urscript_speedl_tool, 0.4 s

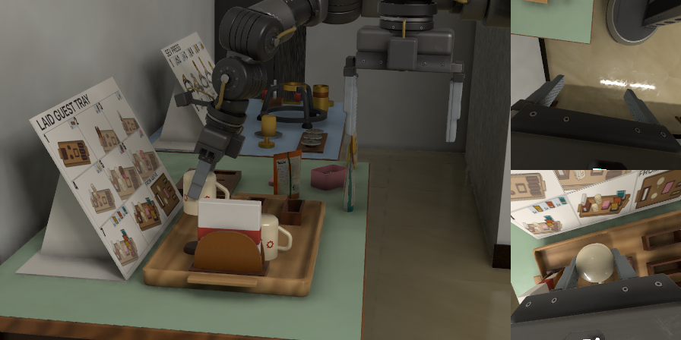R -93 428 1419, -33 94 6, 17 0 99, 56. L 181 222 1000, 0 100 0, 97 0 -25, 110. Base. Camera 546, 0 27 96, 100 -2 0

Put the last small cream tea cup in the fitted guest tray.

speedl(in_tool([-0.035, -0.075, 0.081, 0.03, 0.01, -0.04]), a=5) # right
rq_move(139) # right
speedl(in_tool([0.000, 0.000, 0.000, 0.00, 0.00, 0.00]), a=5) # left
rq_move(0) # left
set_base([0.000, 0.000, 0.000])
